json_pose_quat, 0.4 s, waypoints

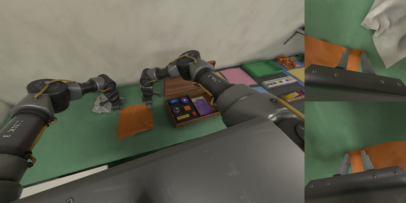R 546 -121 19, 0 0 -100, -99 10 0, 32. L 571 106 19, 0 1 -100, 100 -8 0, 32. Base. Camera 119 -21 708, 54 -17 -83, -29 -96 0
{"right": {"position": [0.546, -0.121, 0.019], "rotation": [0.002, -0.669, 0.743, 0.000], "gripper": 0.032}, "left": {"position": [0.571, 0.106, 0.019], "rotation": [0.003, -0.736, -0.677, -0.001], "gripper": 0.032}, "base": [0.000, 0.000, 0.000]}

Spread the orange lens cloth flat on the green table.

{"right": {"position": [0.545, -0.120, 0.013], "rotation": [0.003, -0.669, 0.743, 0.001]}, "left": {"position": [0.571, 0.107, 0.013], "rotation": [0.002, -0.736, -0.677, -0.002]}}
